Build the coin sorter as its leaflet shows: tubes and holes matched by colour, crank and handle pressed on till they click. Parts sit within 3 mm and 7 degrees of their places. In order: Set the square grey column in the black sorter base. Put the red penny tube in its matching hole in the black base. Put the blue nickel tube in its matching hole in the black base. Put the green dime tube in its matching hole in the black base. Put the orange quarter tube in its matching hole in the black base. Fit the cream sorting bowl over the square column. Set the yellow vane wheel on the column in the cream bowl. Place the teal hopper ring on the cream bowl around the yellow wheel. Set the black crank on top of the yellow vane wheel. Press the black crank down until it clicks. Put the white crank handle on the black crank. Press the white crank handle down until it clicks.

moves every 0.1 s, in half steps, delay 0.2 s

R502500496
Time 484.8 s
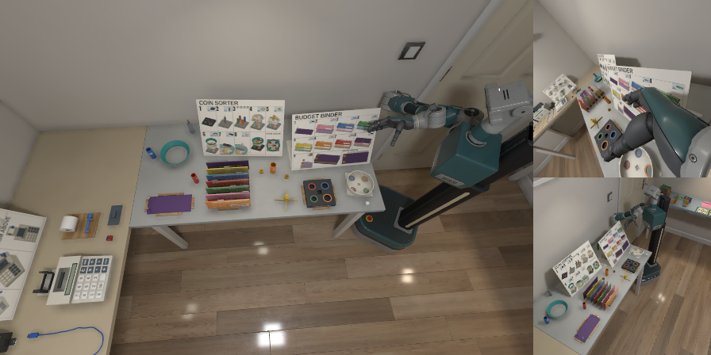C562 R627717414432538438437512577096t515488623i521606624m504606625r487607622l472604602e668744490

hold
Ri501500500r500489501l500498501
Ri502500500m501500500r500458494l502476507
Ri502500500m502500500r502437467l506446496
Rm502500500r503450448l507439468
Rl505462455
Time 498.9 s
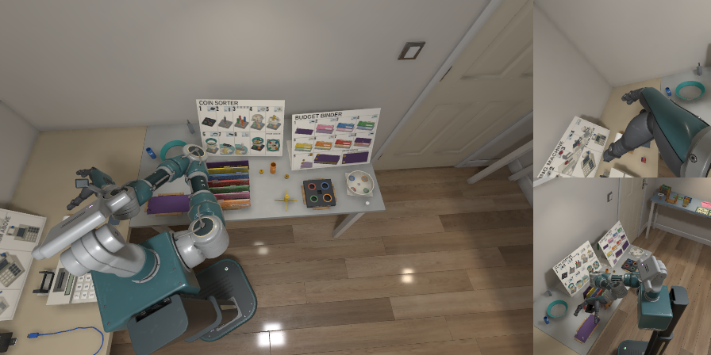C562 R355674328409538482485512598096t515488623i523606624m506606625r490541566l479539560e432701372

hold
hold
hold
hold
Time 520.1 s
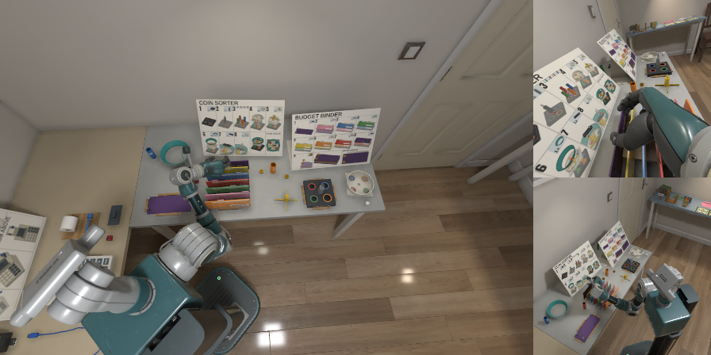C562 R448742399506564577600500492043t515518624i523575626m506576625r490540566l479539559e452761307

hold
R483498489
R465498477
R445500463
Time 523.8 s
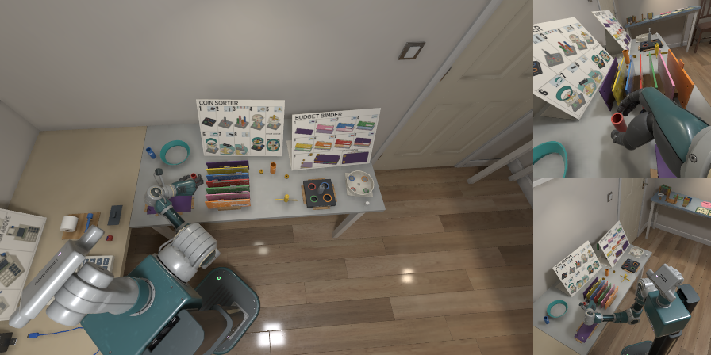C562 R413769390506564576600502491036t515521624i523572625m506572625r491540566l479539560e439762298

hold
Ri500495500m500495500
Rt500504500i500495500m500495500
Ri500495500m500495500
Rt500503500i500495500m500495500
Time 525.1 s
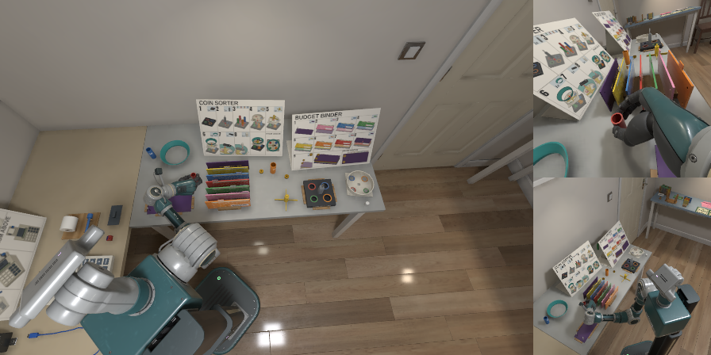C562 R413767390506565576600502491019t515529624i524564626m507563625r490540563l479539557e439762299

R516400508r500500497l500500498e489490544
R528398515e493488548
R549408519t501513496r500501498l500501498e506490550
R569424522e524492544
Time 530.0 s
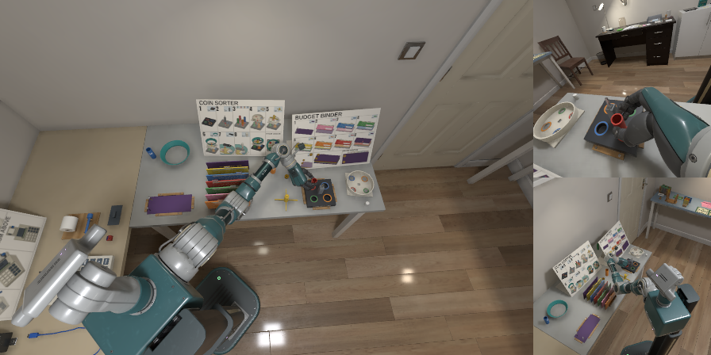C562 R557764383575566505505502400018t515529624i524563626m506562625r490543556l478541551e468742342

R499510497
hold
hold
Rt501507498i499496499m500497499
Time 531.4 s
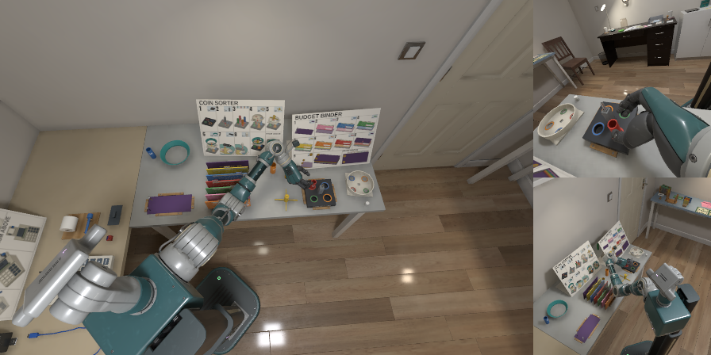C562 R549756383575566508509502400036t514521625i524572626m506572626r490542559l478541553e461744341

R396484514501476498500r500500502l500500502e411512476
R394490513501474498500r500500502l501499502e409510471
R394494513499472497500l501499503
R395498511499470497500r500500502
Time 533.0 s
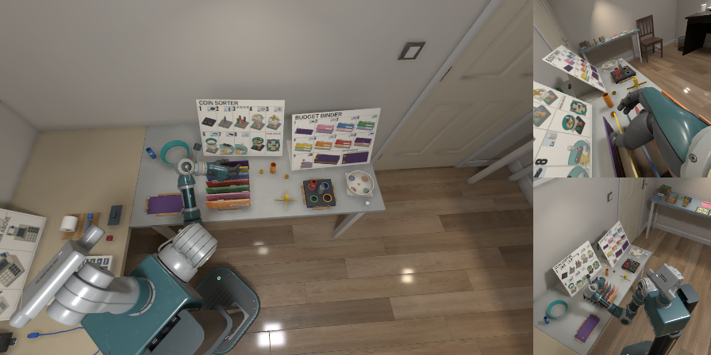C562 R459749397542561567585501447045t515517625i524577626m506577626r490541566l479539560e430759306

R403500513502464501500e514502503
R402500515503464499500e499500502
R400500516503462499500
R398498515503462499500
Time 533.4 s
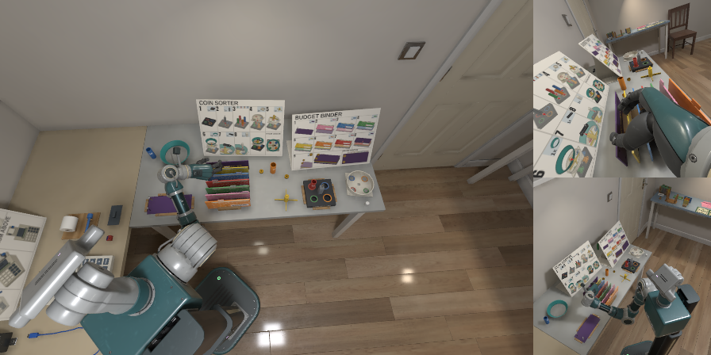C562 R437749400523560577596500471045t515517625i524577626m506577626r490541566l479539560e433760305

R400498516502464501500e487494507
R400498516502466501500e503494529
R399498517503466499500e515494544
R399500517503466499500e513490549
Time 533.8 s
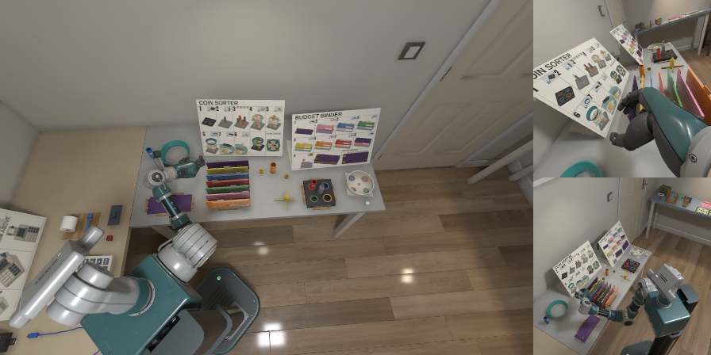C562 R414749404502559581600500498045t515517625i524577626m506577626r490541566l479539560e430759305

R399500517502468501500e508484554
R400502518500470500500e501480559
R400506523500472500500e501474568
R401512525501474503500e494470564
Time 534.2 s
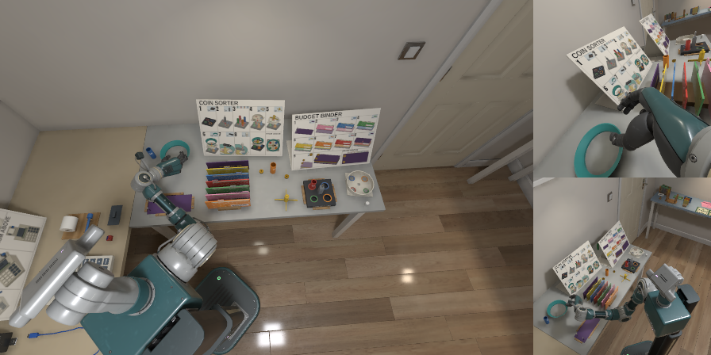C562 R391749408482558580597499522045t515517625i524577626m506577626r490541566l479539560e432757315

R404518529501476503500e485466560
R411528533502478501500e475468543
R421538536500480500500e466472527
R441540532499486502500e467478517
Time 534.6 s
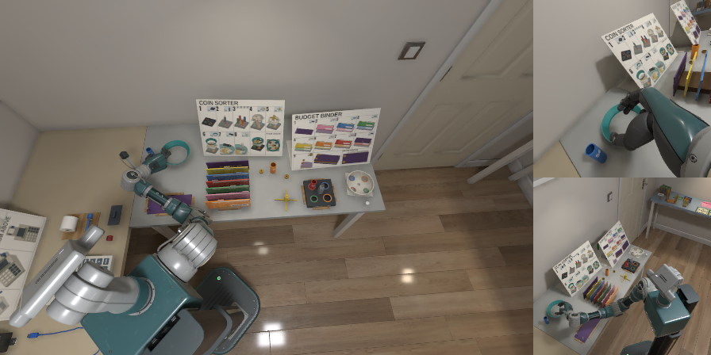C562 R368752414467557575591499540045t515517625i524577626m506577626r490541566l479539560e429751328

R464536526
R486520513
R496506503500498500500
R501498498
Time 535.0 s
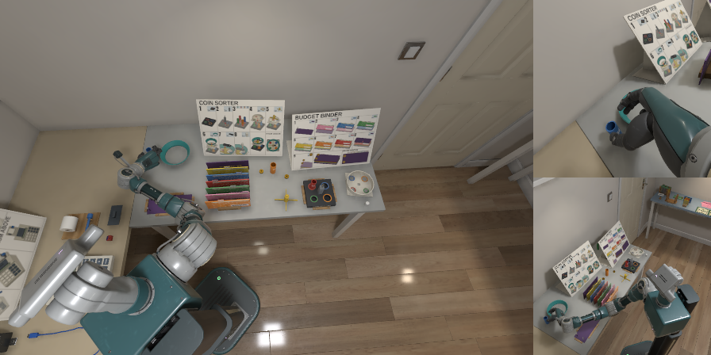C562 R355760421460557572587499549045t515517625i524577626m506577626r490541566l479539560e423746332

hold
hold
hold
R498506504499500502500t500502500i500498500m500499500
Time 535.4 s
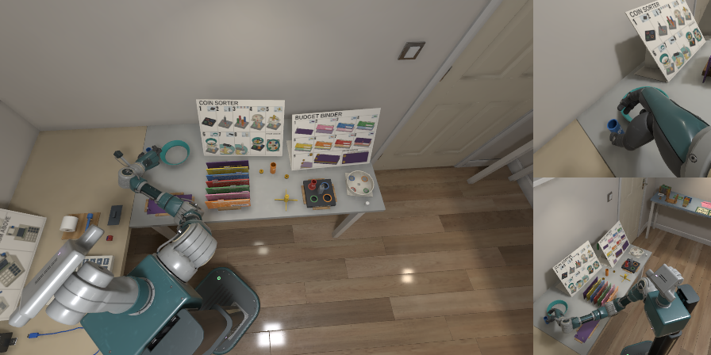C562 R354761421459557572587499550045t515517625i524577626m506577626r490541566l479539560e422746332

R495516509498498504500t500507499i500496499m500497499r500500499l500501499
R493524514t500503500m500497500r500499500l500501500
R490526515498500504500t500503500m500498500
R491524513t500506499i500496500m500496499r500500498l500500499
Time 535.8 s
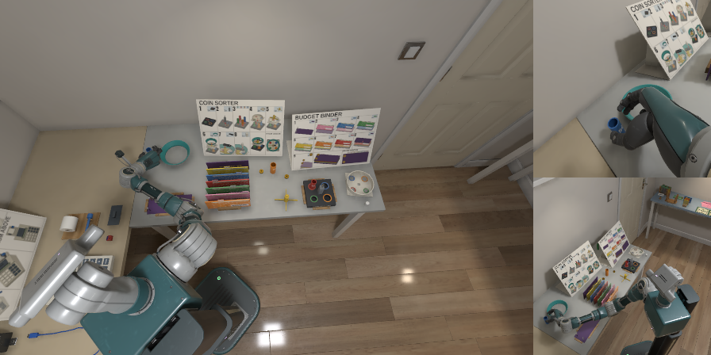C562 R353764423458557571586501551039t515521624i524574625m506575625r490541566l479539559e422745333

R493520510t500499500i500500501m500499500r499500500l500499500
Rr500500501
Ri500502500r500500501
hold
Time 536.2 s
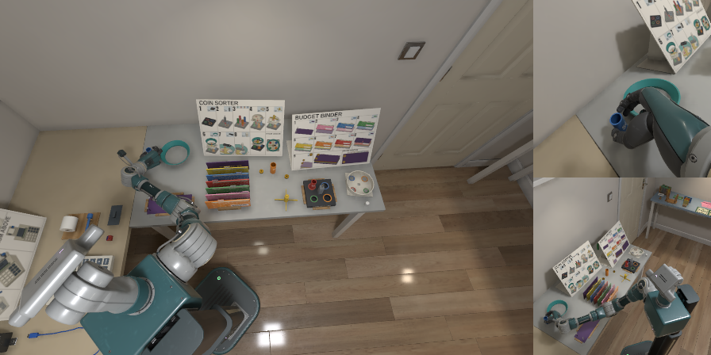C562 R352769427458557570586502550034t515523624i524572626m506573625r490540565l478539559e419743334

hold
R501500498t500503500i500497500m500497500
Rt500506500i500495500m500495500
Rm500495500
Rt500505500i500495500m500495500
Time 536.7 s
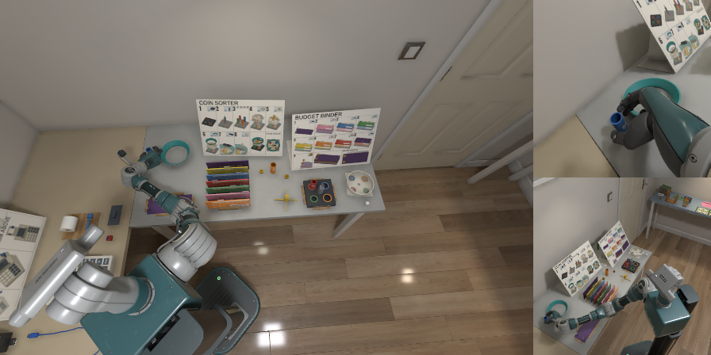C562 R352769426458557570586502550035t515522624i524572625m506572625r490540566l478539560e419743334

Rt500504500i500495500m500495500
Rt500504500i500495500m500495500
Rt499500500i500497500m500495500
Rt500504499i500499499m500499499
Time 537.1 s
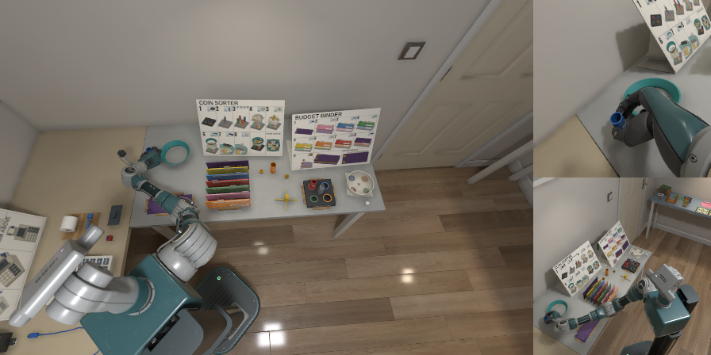C562 R352769426458557570586502550024t515527625i524566626m506566626r490540566l478539560e419743334

Rt501510497i499497499m500498498r500500498l501501498
Rt501515496i499495499m500496498r500500497
R499494497i499494499m500494498r500500497l501501497
R499474497i499493498r500500497
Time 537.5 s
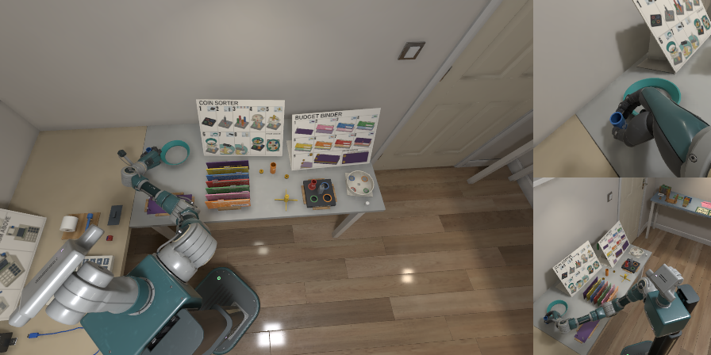C562 R352769426458557570586502550022t515528624i524565625m506565625r490540565l479539558e419743334

R498450495502498501500i499492498r500500497l500500498
R497424492r500500497l500500498
R494404486500494500500i499493498r500500497l500500498
R486394475500490500500e503490513
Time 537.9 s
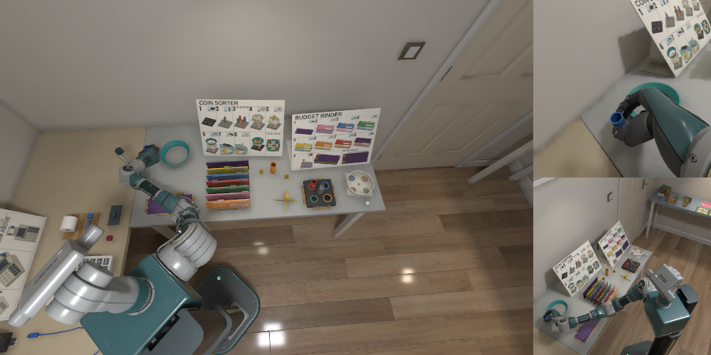C562 R351762426457557570586502551021t515529624i524565626m506564625r490540561l479540556e419743334

R479400462500486500500r500501497l500501498e503492513
R469410446503480499500
R462422433503478499500e501496507
R455440422502476501500r500501499l500501498e502492510
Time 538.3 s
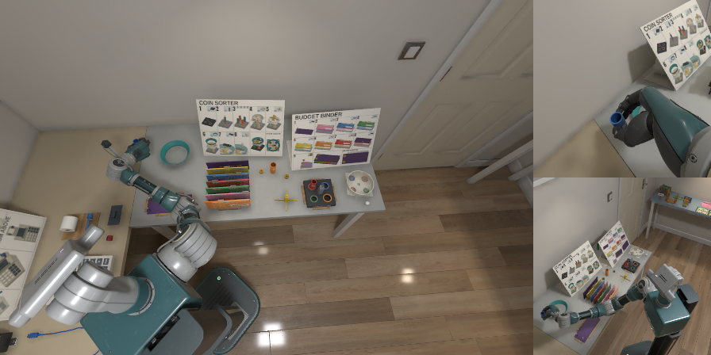C562 R348741420451557566581502558021t515529624i524565625m506564625r490541558l478540553e420742336

R451456416500474500500e497498501
R449472408500474500500e492504489
R448482405500474500500r499501499e496500498
R445490406502474501500e496498498
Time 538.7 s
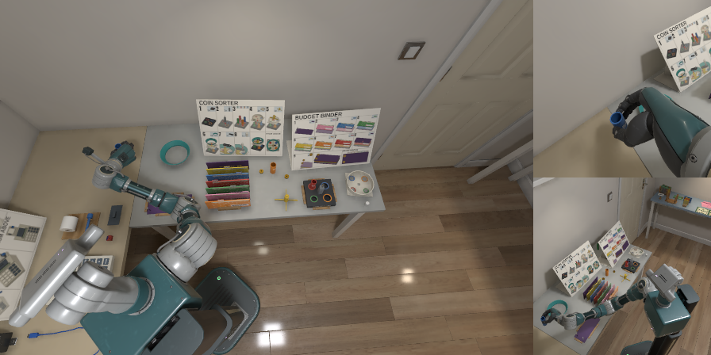C562 R338730402440557557569501572021t515529624i524565625m506564625r490542557l478541551e420742336

R447494407502474501500e495496502
R444496403500474500500e488494501
R445496406500476500500e480496492
R445496406500480500500e471500478
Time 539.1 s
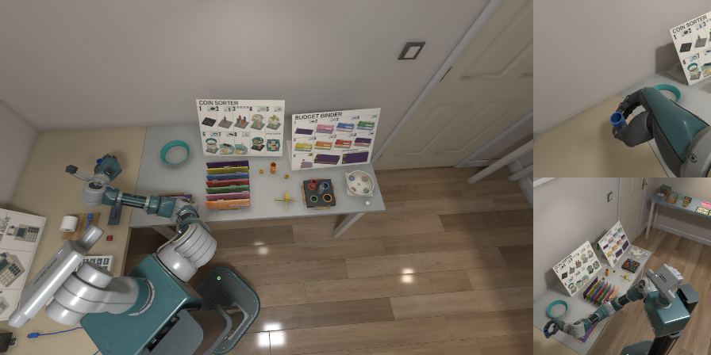C562 R326728382430556545554501584021t515529624i524565625m506564625r490542556l478542551e419742335

R449496411500484500500e466500474
R457496426500488500500
R469496446500492500500
R486498470
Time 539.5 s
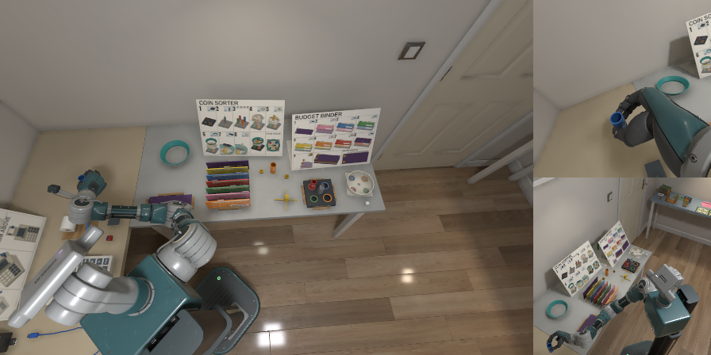C562 R314727362425556535542501591021t515529624i524565625m506564625r490542556l478542551e413741332

hold
hold
hold
R499498497
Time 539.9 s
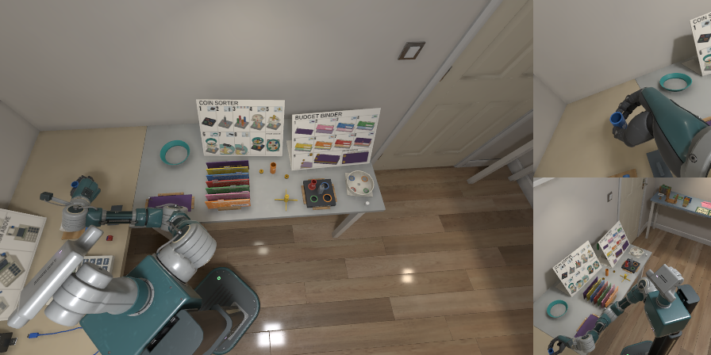C562 R312727357424556533540501592021t515529624i524565625m506564625r490542556l478542551e409741329

B499498500
B495496501
B491493503
B487491504
B484488505
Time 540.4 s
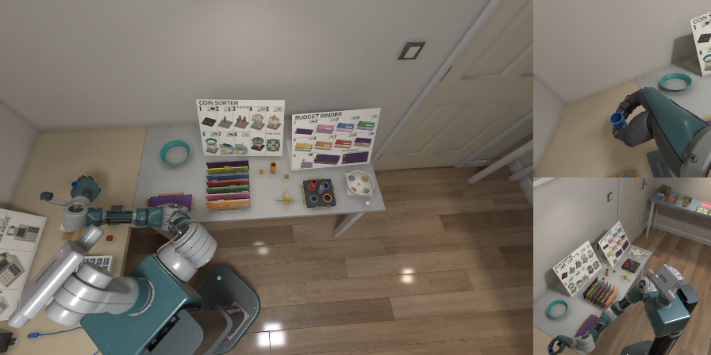C562 R312727357424556533540501592021t515529624i524565625m506564625r490542556l478542551e410741329

B481486505
B478483507
B474480508
B471477509
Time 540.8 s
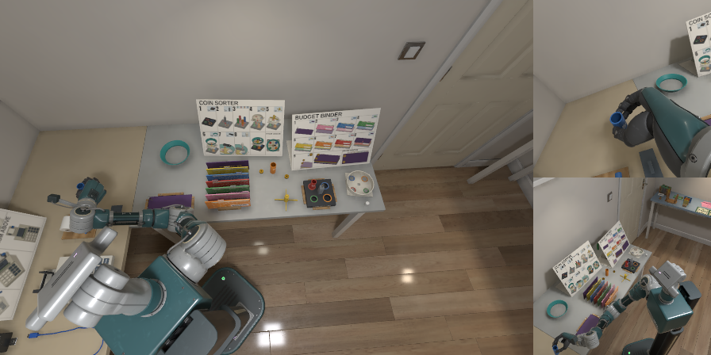C562 R319727355424556532539501592021t515529624i524565625m506564625r490542556l478542551e417741328

B468475509
B465474510
B462472511
B460469512
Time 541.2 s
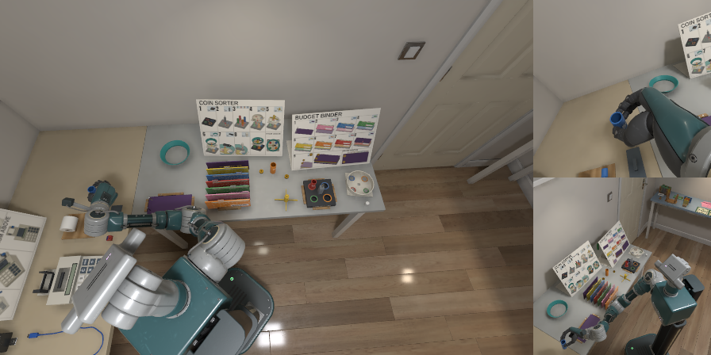C562 R332727351423556530536501593021t515529624i524565625m506564625r490542556l478542551e431741327

B457466513
B454465514
B452463514
B450462515
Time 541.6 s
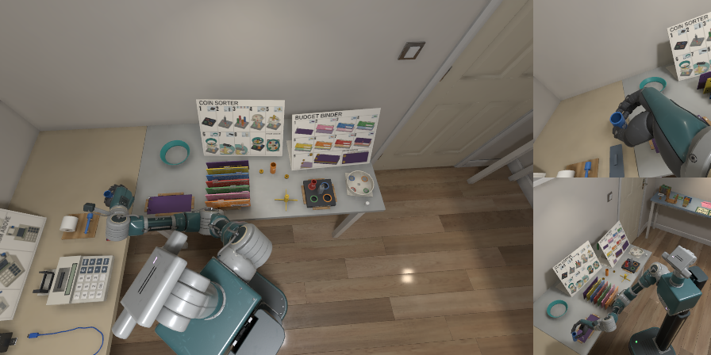C562 R349727347422556527533501594021t515529624i524565625m506564625r490542556l478542551e449741325

B449460516
B447459516
B445457516
B443456517
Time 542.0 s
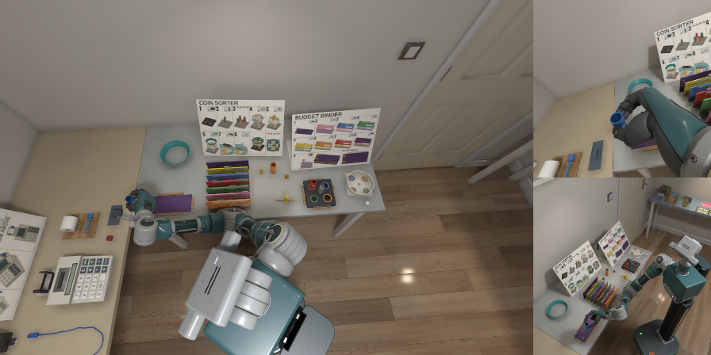C562 R372727341421556523529501596021t515529624i524565625m506564625r490542556l478542551e473741325

Rt502512497r500501500 B442455518
B442455518
B441454518
B440454518
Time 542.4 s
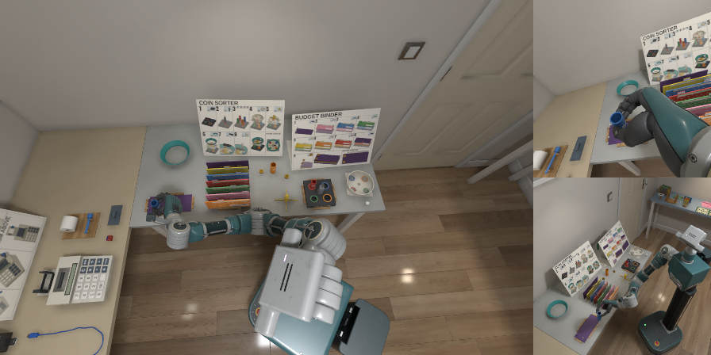C562 R398727337419556519524501597021t515529624i524565625m506564625r490542556l478542551e499741326

B440453518
B440453518
B440453518
R501500498 B440453518
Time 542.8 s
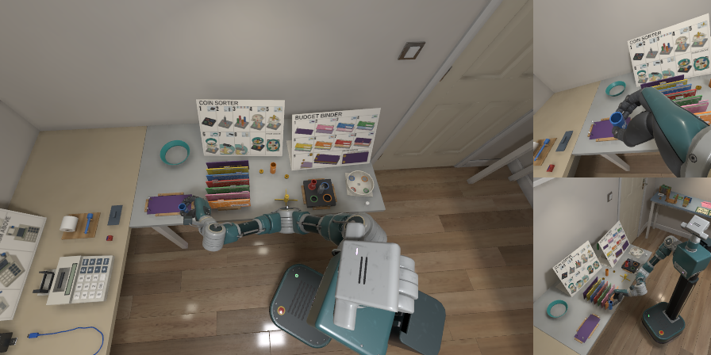C562 R426727334419556515519501598021t516529624i524565625m506564625r490543556l478542551e528741328

B440454518
B441454518
B442455517
B443456517
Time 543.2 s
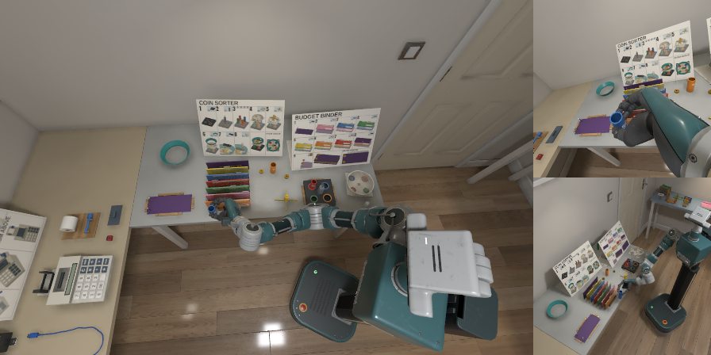C562 R454727332418556510513501599021t516529624i524565625m506564625r490543556l478542551e556741332

B444457517
B446458517
B448459516
B449461515
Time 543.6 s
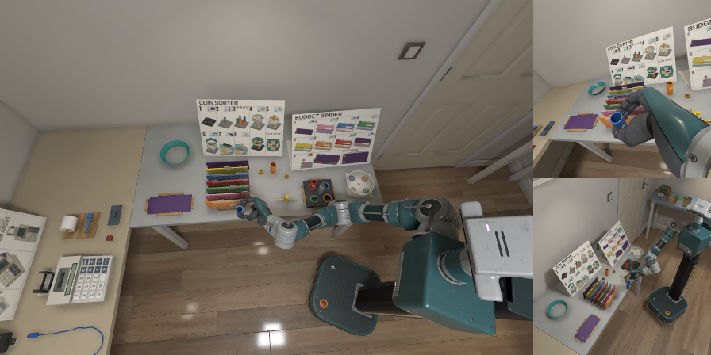C562 R481727332417556506508501600021t516529624i524565625m506564625r490543556l478542551e583741337

B451463514
B453464514
B456466513
B458468513
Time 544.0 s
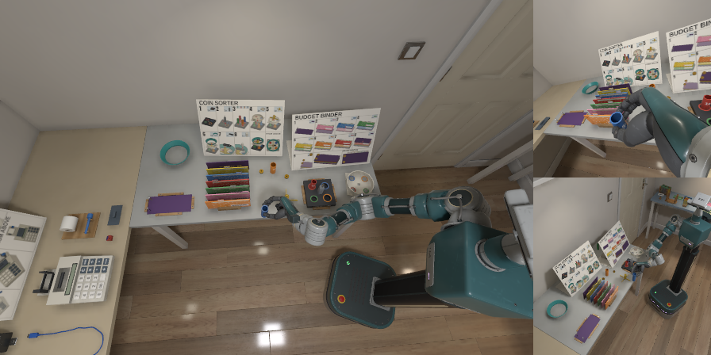C562 R505727333417556502503501600021t516529624i524565625m506564625r490543556l478542551e606741342

B461470512
B464472511
B467474510
B469477509
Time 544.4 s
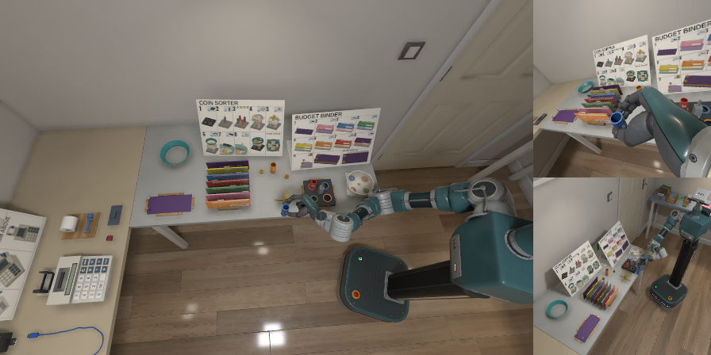C562 R525727334417556499500501600021t516529624i524565625m506564625r490543556l478542551e625741348

B472479508
B476482507
B480484506
B483487505
